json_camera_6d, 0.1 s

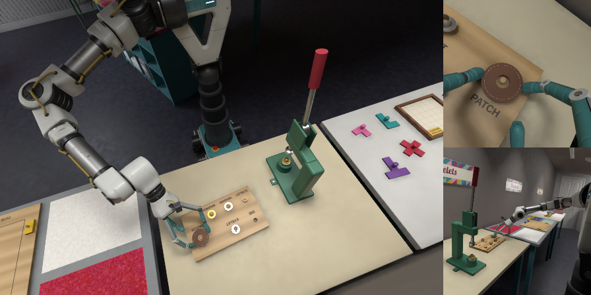R -94 308 692, 47 81 35, -83 54 -14, 44, tips 0 -57 199, 11 7 200, -14 8 146. Camera 765, -8 -53 -84
{"arm": {"position": [-0.094, 0.308, 0.692], "rotation": [0.306, 0.225, -0.925, -0.828, 0.542, -0.142], "gripper": 0.044, "thumb": [0.000, -0.057, 0.199], "index": [0.011, 0.007, 0.200], "middle": [-0.014, 0.008, 0.146]}}

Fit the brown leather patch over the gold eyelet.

{"arm": {"position": [-0.089, 0.289, 0.673], "rotation": [0.311, 0.223, -0.924, -0.823, 0.549, -0.145], "gripper": 0.041, "thumb": [0.000, -0.054, 0.199], "index": [0.010, 0.005, 0.199], "middle": [-0.014, 0.008, 0.145]}}
